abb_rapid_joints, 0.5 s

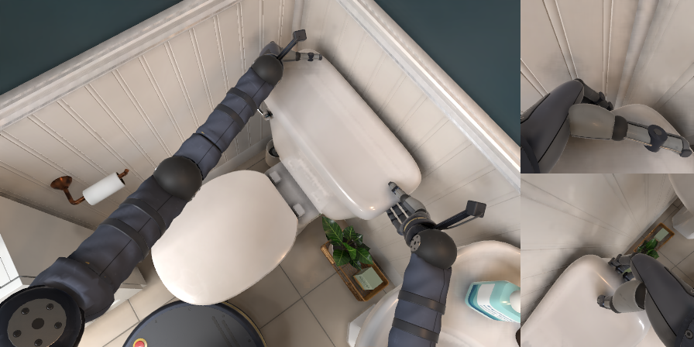R joints 66 -5 -53 40 53 -57 118, 737 115 361, 22 88 -42, 40 -47 -79, 52, tips 14 35 126, 23 109 122, 4 95 126, -13 87 123, -31 85 109. L joints 56 26 -2 33 -5 -52 87, 756 555 316, 58 -15 -80, -8 -99 12, 61, tips 89 25 88, 23 -55 125, 5 -47 117, -11 -43 108, -23 -46 100. Torso joints 564. Camera 351 103 1151, 18 27 -95, 83 -56 0
T_ROB_R: MoveAbsJ [66.1,-5.2,-53.3,39.6,52.6,-57.3,117.7], vmax, fine, tool0;
T_ROB_R: g_MoveTo 51.6;
T_ROB_R: Set_thumb [14.2,35.4,125.9];
T_ROB_R: Set_index [23.1,108.8,122.5];
T_ROB_R: Set_middle [4.5,95.1,125.7];
T_ROB_R: Set_ring [-13.3,87.3,122.6];
T_ROB_R: Set_little [-30.7,84.7,109.1];
T_ROB_L: MoveAbsJ [56.2,25.5,-2.0,33.4,-5.0,-51.5,86.6], vmax, fine, tool0;
T_ROB_L: g_MoveTo 61.1;
T_ROB_L: Set_thumb [89.0,25.4,88.0];
T_ROB_L: Set_index [22.6,-54.9,125.2];
T_ROB_L: Set_middle [5.1,-46.5,116.5];
T_ROB_L: Set_ring [-10.7,-42.9,107.9];
T_ROB_L: Set_little [-22.9,-46.1,99.8];
Set_torso [563.9];

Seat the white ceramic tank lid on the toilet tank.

T_ROB_R: MoveAbsJ [66.9,-5.5,-55.9,37.3,54.0,-56.7,117.2], vmax, fine, tool0;
T_ROB_R: g_MoveTo 36.5;
T_ROB_R: Set_thumb [16.2,57.3,117.9];
T_ROB_R: Set_index [19.0,103.8,124.5];
T_ROB_R: Set_middle [3.5,91.0,124.7];
T_ROB_R: Set_ring [-11.6,75.5,121.9];
T_ROB_R: Set_little [-26.6,73.6,109.9];
T_ROB_L: MoveAbsJ [56.5,25.2,-1.7,31.3,-5.7,-49.3,86.4], vmax, fine, tool0;
T_ROB_L: g_MoveTo 41.3;
T_ROB_L: Set_thumb [88.8,25.2,87.7];
T_ROB_L: Set_index [19.9,-41.7,120.1];
T_ROB_L: Set_middle [6.0,-35.3,107.0];
T_ROB_L: Set_ring [-9.5,-35.0,104.8];
T_ROB_L: Set_little [-19.2,-36.6,94.2];
Set_torso [567.2];
